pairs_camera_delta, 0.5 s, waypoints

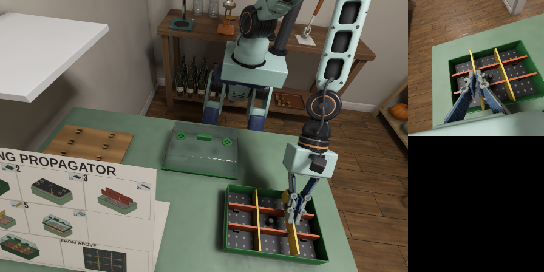R 229 203 499, -14 96 23, -99 -14 2, 4. Base. Camera 584, 7 -65 -76

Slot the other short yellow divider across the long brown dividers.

position x=-2 y=+14 z=+17 rotation rx=+0.0 ry=+0.0 rz=+0.1 grip=-4 | base forward=+0 left=+0 turn_left=+0.0
